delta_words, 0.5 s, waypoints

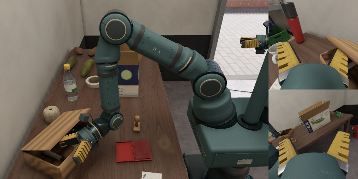R 531 408 1038, -93 16 34, 37 19 91, 87. L -223 590 501, -73 19 -66, -62 23 75, 87. Camera 754, 0 55 83, 100 -1 0

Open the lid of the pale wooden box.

R right 0 L left 55 up 51 away 16 tipaway 11 cw 8 tipright 17 open 1
